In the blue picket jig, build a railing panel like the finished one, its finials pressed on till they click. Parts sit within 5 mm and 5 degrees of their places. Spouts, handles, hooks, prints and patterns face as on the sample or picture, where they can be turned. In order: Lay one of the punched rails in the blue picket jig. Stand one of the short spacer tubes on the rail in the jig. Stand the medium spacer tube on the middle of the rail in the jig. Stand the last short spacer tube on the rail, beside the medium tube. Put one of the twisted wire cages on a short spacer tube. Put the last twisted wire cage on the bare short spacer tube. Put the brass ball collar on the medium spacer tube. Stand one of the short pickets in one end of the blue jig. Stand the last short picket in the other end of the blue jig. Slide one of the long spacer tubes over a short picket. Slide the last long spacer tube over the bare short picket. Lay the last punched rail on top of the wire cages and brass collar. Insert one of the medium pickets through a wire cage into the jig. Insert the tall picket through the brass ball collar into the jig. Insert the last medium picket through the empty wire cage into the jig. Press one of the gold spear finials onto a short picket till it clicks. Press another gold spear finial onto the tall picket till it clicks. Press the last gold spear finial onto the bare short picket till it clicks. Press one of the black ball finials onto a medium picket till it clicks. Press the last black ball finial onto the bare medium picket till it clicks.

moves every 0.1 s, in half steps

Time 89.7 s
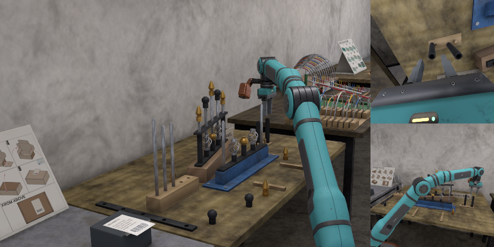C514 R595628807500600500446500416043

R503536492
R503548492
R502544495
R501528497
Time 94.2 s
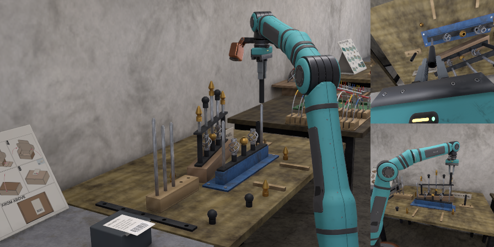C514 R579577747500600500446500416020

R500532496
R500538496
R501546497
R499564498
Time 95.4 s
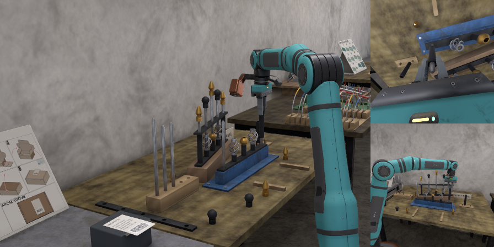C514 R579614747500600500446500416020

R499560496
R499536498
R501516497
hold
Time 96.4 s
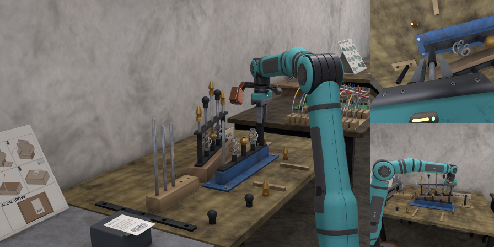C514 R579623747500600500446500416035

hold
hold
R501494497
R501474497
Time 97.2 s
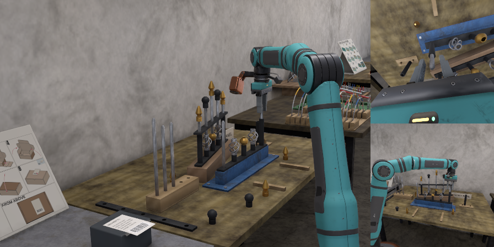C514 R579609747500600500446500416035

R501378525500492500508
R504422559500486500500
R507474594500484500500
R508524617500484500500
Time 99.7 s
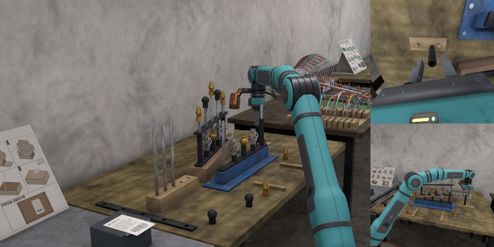C514 R582637794500600499469499405043

hold
hold
hold
R499496498502500499460
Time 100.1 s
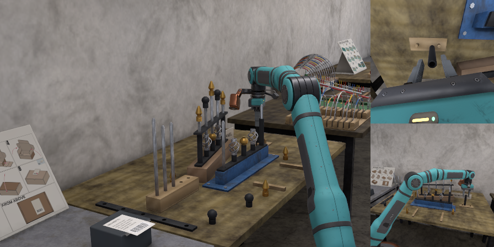C514 R582638794500600500469500405043

R499496498502500499460
R499496498500500500463
hold
hold
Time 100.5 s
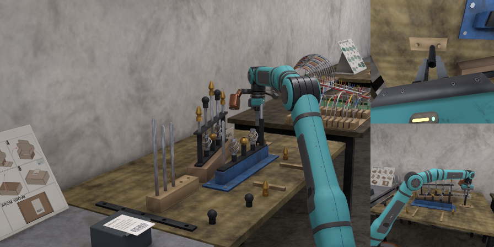C514 R582638794500600500469500405019

hold
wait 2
R500474496
R500448496
R500416494502494499500
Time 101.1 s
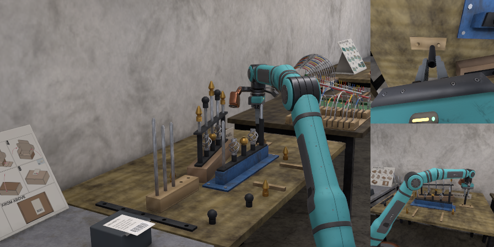C514 R582633794500600499469500405019

R496392491503490501500
R491378478502484499500
R485372461500482500500
R476376440500480500500
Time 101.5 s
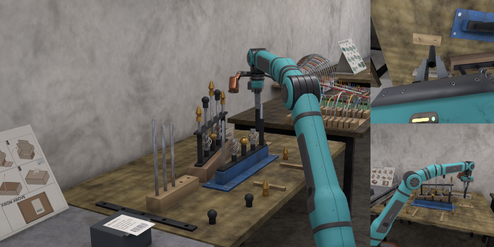C514 R580614790500600500478500403019

R469386422500480500500
R461402406500480500500
R455418393500480500500
R450432384500480500500
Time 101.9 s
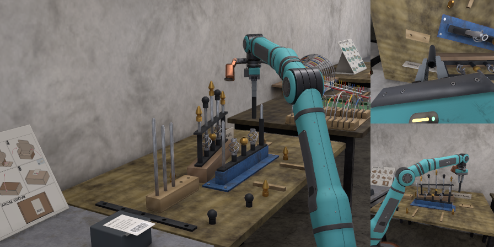C514 R574598775500600500489500401019

R450440380500482500500
R449442376500482500500
R449444376500482500500
R449444376500482500500
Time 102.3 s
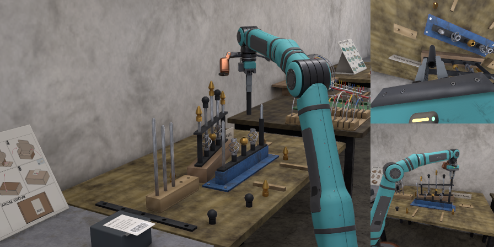C514 R566591757500600501499501400019

R449446376498482501500
R450446378498482501500
R450446378498482501500
R449446376501484502500
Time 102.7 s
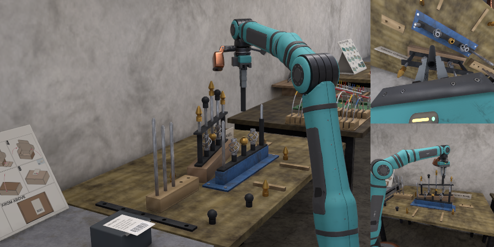C514 R557581735500600500511500401019

R449444376501484502500
R449444376501482502500
R449446376500482500500
R449446376500482500500
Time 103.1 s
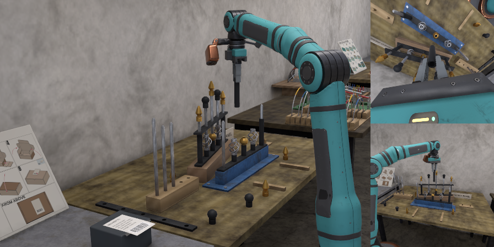C514 R548573714500600501521501402019

R449446376500482500500
R449444376500482500500
R449448376498482501500
R447456377498482501500
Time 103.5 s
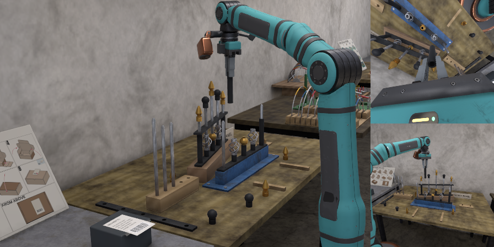C514 R540564694500600501531501405019

R448470379498480501500
R457510397500478500500
R469550422500478500500
R482568455500484500500
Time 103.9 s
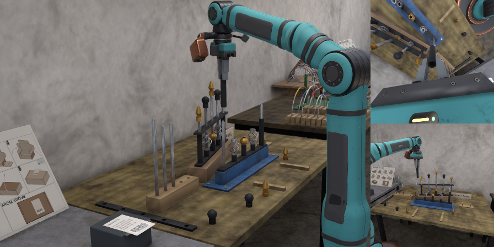C514 R533567677500600501542501409019

R492560480498490501500
R498538494
R501518497
hold
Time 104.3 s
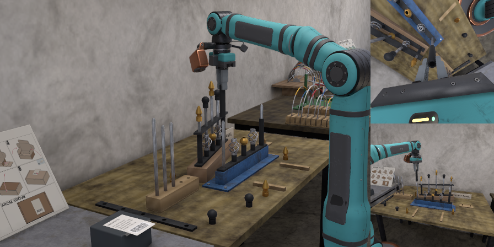C514 R532574676500600500545500411019

R501498497
hold
hold
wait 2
R504498499
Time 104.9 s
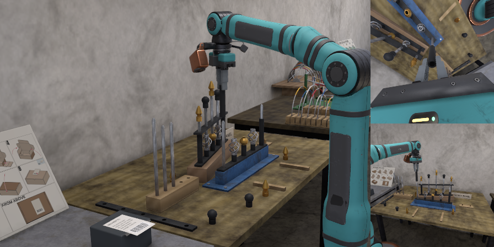C514 R532574676500600500545500411019

hold
hold
hold
R502510499
R502522499
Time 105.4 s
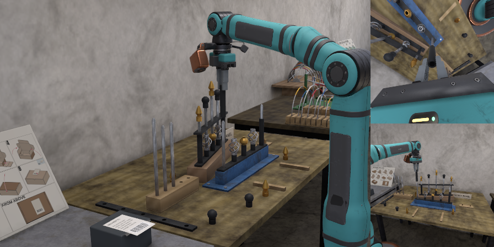C514 R532574676500600500545500411019

R502532499
R501534497
R501538497
R501548497
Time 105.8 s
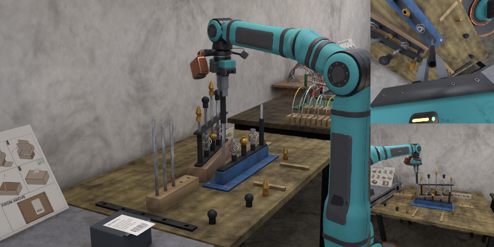C514 R532581676500600500545500411019

R501564497
R501580497
R501590497
R502594499
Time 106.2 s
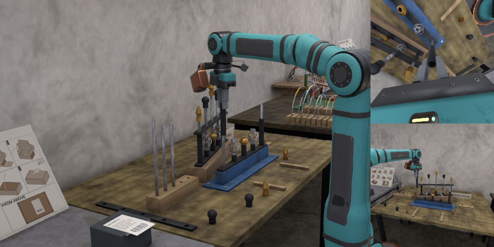C514 R532591676500600500545500411019

R502596499
R502596499
R501596497
R501592497
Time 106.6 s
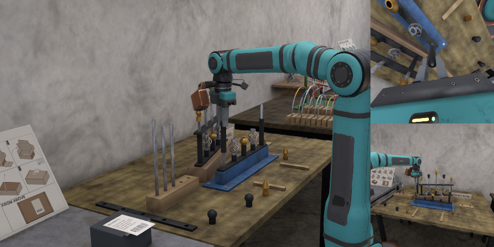C514 R533610676500600500545500411019

R501578497
R501560497
R501536497
R501518497
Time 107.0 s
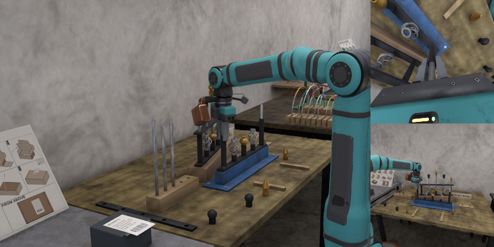C514 R533622676500600500545500411019

hold
hold
hold
R502500499500500500516
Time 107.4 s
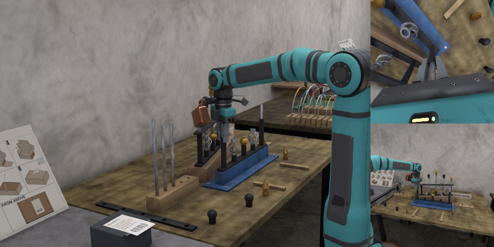C514 R533623676500600500545500411019

hold
hold
hold
R499484498
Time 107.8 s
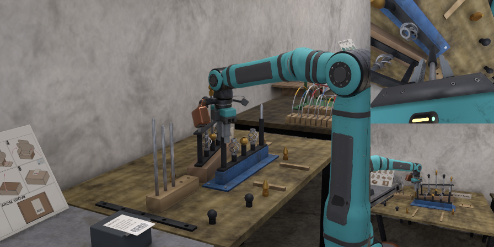C514 R533623676500600500545500411035

R501462497
R501428497
R501396497
R499374496500504500500
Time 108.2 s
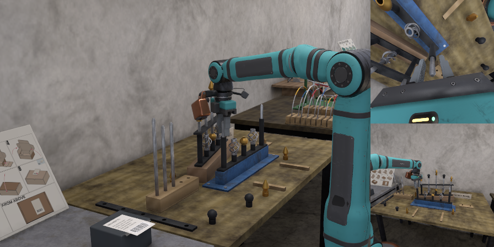C514 R533614676500600500545500411035

R494364490500510500500
R482374471500518500509
R465394443500526500500
R445424416500530500500
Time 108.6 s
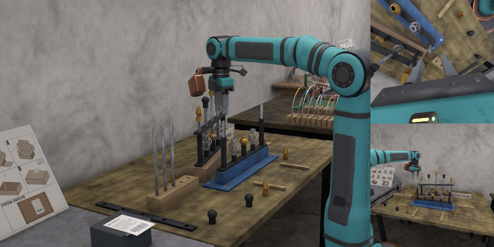C514 R530593673500600500537500407044

R431458396500528500500
R425482386500526500500
R421496383500526500500
R421500381501526502500
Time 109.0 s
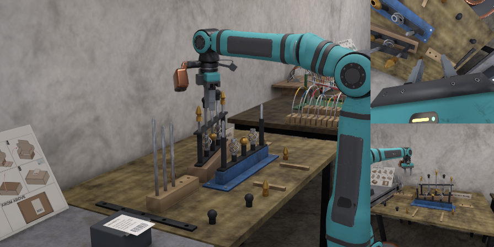C514 R518588655501600501522501402044

R419502382499524503500
R421502381499524503500
R421502383498524501500
R421502383498526501500
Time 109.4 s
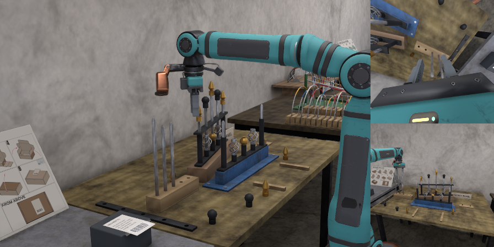C514 R506588638500600501509501400044

R419502383498526501500
R416502385499526503500
R411504389499526503500
R402504399498526501500
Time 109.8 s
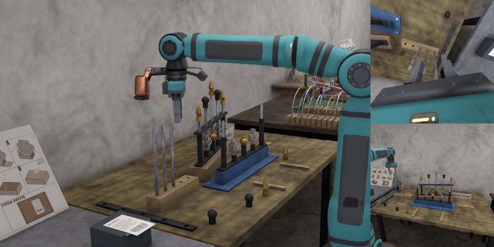C514 R491589616500600501492501400044

R392502412498526501500
R384512434500528500500
R382530463501530502500
R396562487499532503500
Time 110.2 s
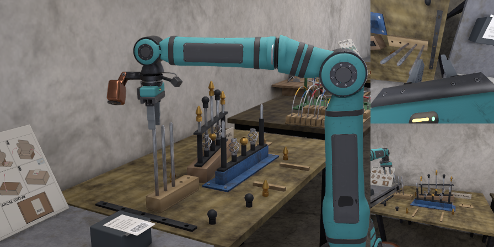C514 R472591604501600501476501403044

R421592501498532501500
R448618505498530501500
R469630504500528500500
R484636502501526502500
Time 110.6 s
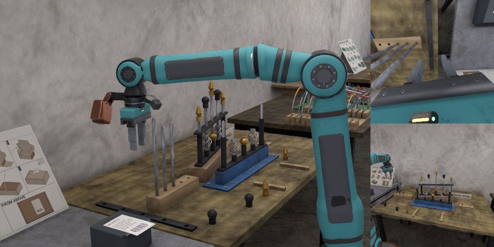C514 R461606604501600500461500408044

R492636501501526502500
R498638501501524502500
R503638501501518502500
R507634506501512502500
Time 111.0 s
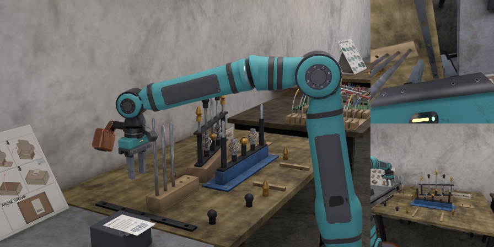C514 R459632604500600500447501415044

R511626511
R512608515
R511582513
R507552508
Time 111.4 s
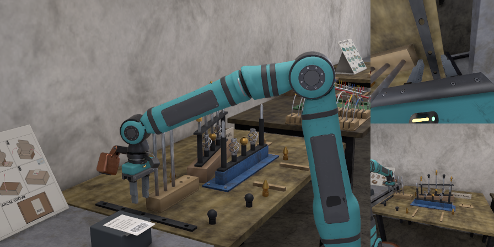C514 R460652606500600500445500417044

R506526504
R503510501
hold
hold
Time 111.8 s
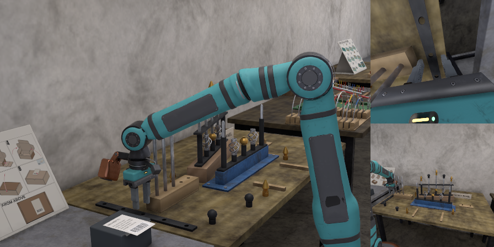C514 R461656607500600501445500417044

hold
hold
hold
R503496501
R503496503
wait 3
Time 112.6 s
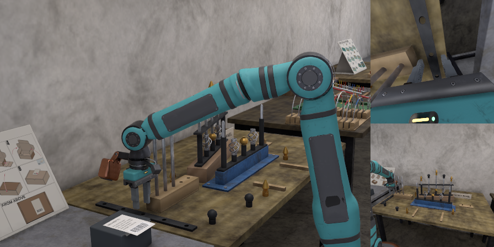C514 R461656607500600501445500417044

R505518502
R508536503
R508548503
R505542502
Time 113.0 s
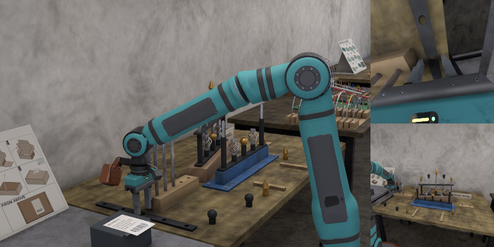C514 R461662608500600501445500417044

R504528500
hold
R503504501
hold
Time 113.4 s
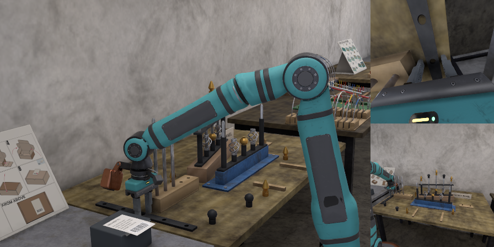C514 R462665608500600501445500417044

R502498499499500498460
R502498499499500498460
R502498499500500500460
R503498501498500501490
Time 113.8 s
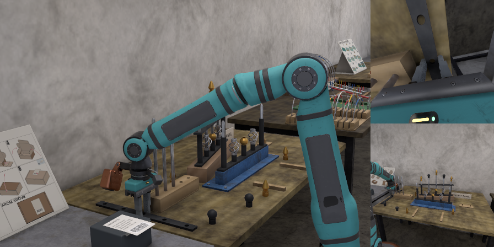C514 R462665608501600500445501417030

R503498501500500500490
R503498501500500500490
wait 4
R499474498500502500500
R498446494500506500500
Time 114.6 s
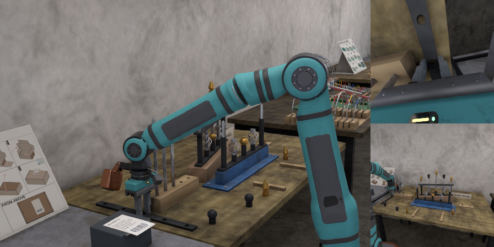C514 R462665608501600500445500417030

R496406491501512502500
R495374487501518502500
R493356488501522502500
R494350490501522502500
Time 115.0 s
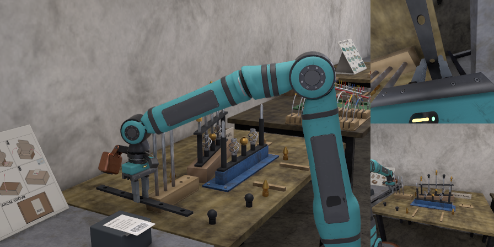C514 R461650606501600500439500421030

R495352493500522500500
R498352494501522502500
R501350497500524500500
R502352499501524502500
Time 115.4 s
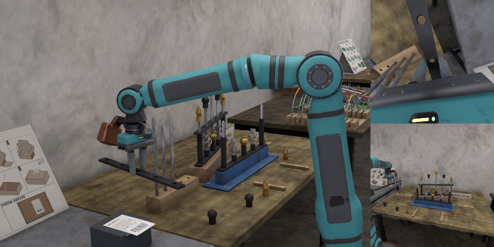C514 R460623605500600500427500432030

R503352501500522500500
R503354503500522500500
R510354509500524500500
R517356517501526502500
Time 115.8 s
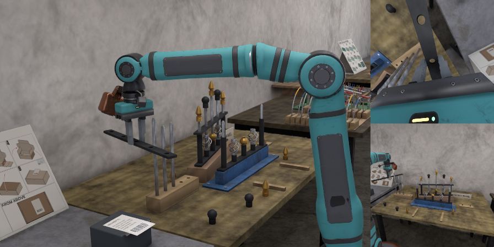C514 R460599605501600500418500443030

R530362531501528502500
R541370544501530502500
R558386561500530500500
R571402575500532500500
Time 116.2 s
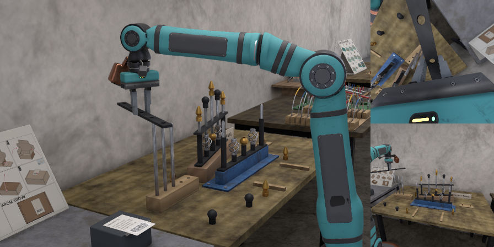C514 R464580610500600500410500456030

R584424587502530499500
R590444596502530499500
R594466602502526499500
R597480604500524500500
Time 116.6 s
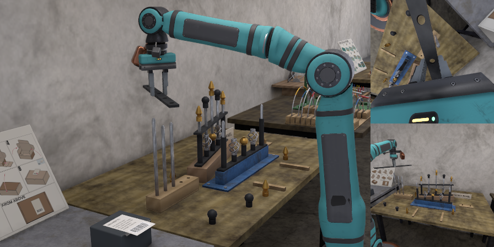C514 R478569625500600500404500473030

R598490605500524500500
R600494605502524499500
R598496607502524499500
R598494607502522499500
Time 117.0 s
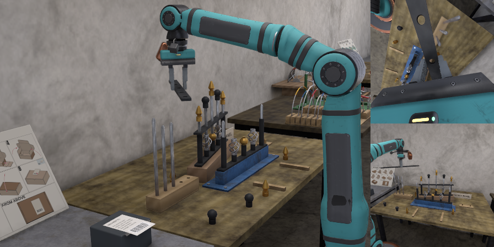C514 R493567642500600499401500487030

R598494607500522500500
R598496605502522499500
R598498605502524499500
R598498605502524499500
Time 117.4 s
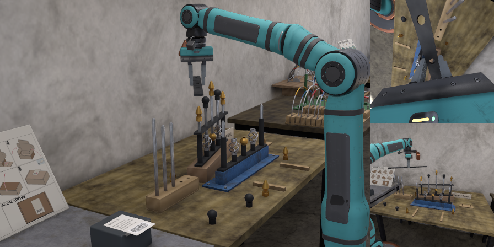C514 R511567662500600499400500502030

R598498605500524500500
R598498605500522500500
R598496605502522499500
R598496605502524499500
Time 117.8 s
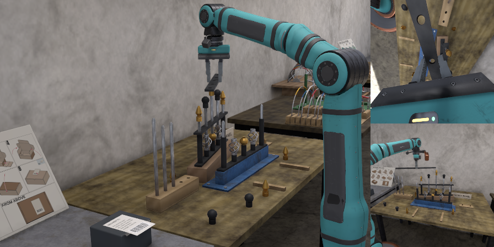C514 R527567680500600499401500516030

R598500605502524499500
R598510605501526497500
R594528601501526497500
R587548595501530497500
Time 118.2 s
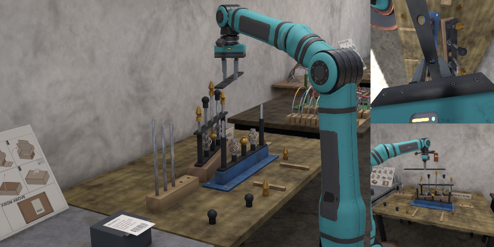C514 R543569698500600499405500531030

R575574580500530500500
R561596566500530500500
R544612545500528500500
R527614526502524499500
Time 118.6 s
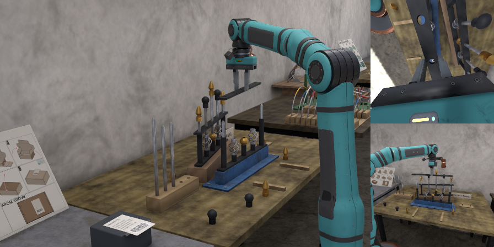C514 R554584710500600499412500547030

R513596512502518499500
R505570502
R502540499500504500500
R501518497
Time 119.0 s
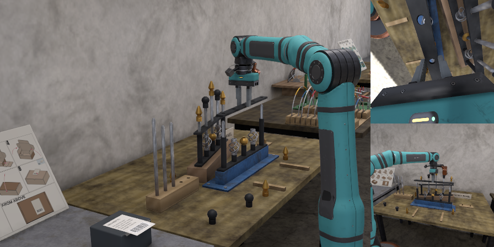C514 R556598712500600500416500554030

hold
hold
hold
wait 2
R498494494
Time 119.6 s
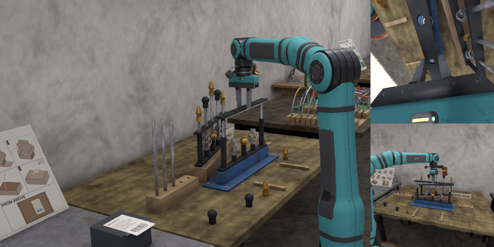C514 R556599712500600500416500554030

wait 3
R500492496
hold
hold
R500506496
